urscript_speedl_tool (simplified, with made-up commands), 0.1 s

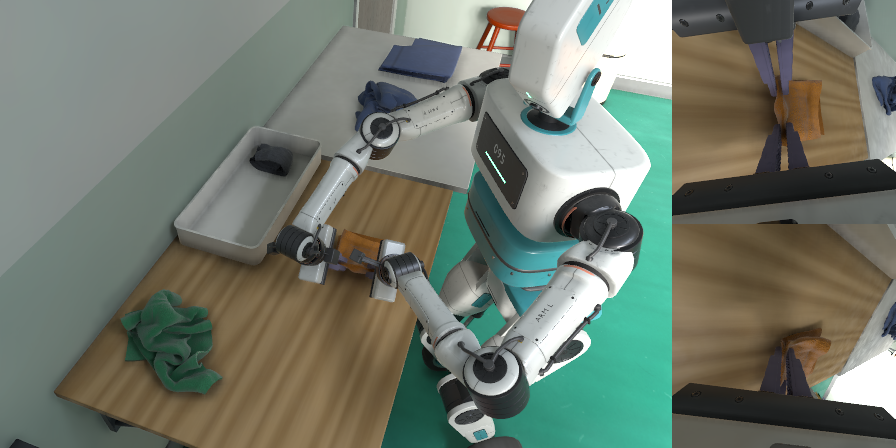R 39 978 848, 39 78 48, 20 -58 79, 9. L 117 979 827, -14 76 63, 19 -61 77, 10. Base. Camera 1788, 2 70 71, 100 -3 0

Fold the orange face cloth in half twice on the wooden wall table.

right: speedl(in_tool([0.000, 0.000, 0.000, 0.00, 0.00, 0.00]), a=5)
right: rq_move(245)
left: speedl(in_tool([0.000, 0.000, 0.000, 0.00, 0.00, 0.00]), a=5)
left: rq_move(243)
set_base([0.000, 0.000, 0.00])
